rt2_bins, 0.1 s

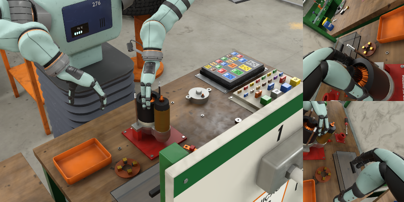R 447 -219 252, 0 0 -100, 76 65 0, 74, tips 12 -4 105, 18 82 106, 3 82 105. L 418 -2 150, 0 0 -100, -71 70 0, 78, tips 13 6 104, 18 -84 106, 4 -85 105. Base. Camera 1133 -520 795, -64 48 -60, 62 79 -3

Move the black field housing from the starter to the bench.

0 128 128 128 128 128 128 19 128 128 128 128 128 128 128 128 128 128 128 128 128 128 128 12 128 132 128 128 128 128 128 129 128 128 128 128
